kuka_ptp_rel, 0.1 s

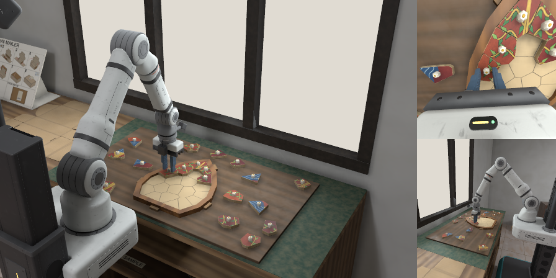R joints -6 39 115 0 26 6, 536 52 793, 0 0 -100, 0 -100 0, 26. Torso joints 476. Base. Camera -787 -958 1849, 74 46 -49, 53 -85 0

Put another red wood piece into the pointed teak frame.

PTP_REL {A1 0.17, A2 -1.49, A3 0.07, A4 0.00, A5 1.43, A6 -0.17}
